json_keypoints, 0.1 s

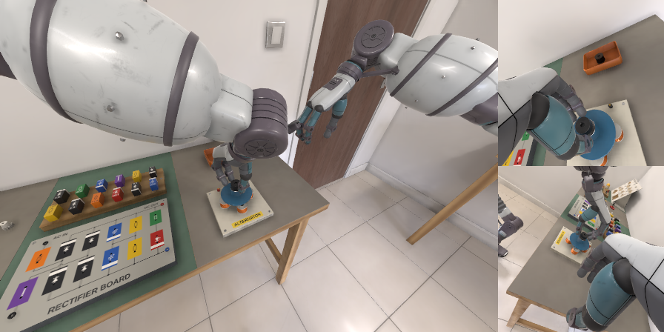R 618 -393 181, 0 0 -100, -2 100 0, 60, tips 21 18 153, 30 98 155, 5 99 154. L 591 -110 96, 0 -3 -100, -91 -41 1, 34, tips 21 -30 153, 30 -85 154, 6 -85 154. Base. Head -20 39. Camera 255 -30 432, 73 -27 -63, -35 -94 0
{"right": {"points": [618.0, -392.7, 301.2, 619.1, -433.0, 181.3, 617.1, -352.8, 181.1], "thumb": [21.4, 17.7, 153.1], "index": [30.1, 98.0, 154.7], "middle": [5.3, 98.6, 154.0]}, "left": {"points": [590.5, -107.4, 215.8, 566.0, -121.6, 96.1, 615.6, -99.3, 95.6], "thumb": [21.3, -30.1, 153.0], "index": [29.9, -84.8, 154.0], "middle": [6.2, -85.3, 153.9]}, "base": [0.0, 0.0, 0.000], "head": [-0.354, 0.677]}

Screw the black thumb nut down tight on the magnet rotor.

{"right": {"points": [618.6, -392.3, 301.4, 619.7, -432.5, 181.5, 617.7, -352.4, 181.4], "thumb": [21.0, 17.7, 153.0], "index": [30.1, 97.8, 154.7], "middle": [5.4, 98.7, 153.9]}, "left": {"points": [588.7, -110.2, 213.8, 573.1, -132.2, 93.8, 606.1, -88.9, 93.9], "thumb": [21.1, -30.2, 153.0], "middle": [6.3, -84.6, 154.0]}, "base": [0.4, 0.3, 0.001]}
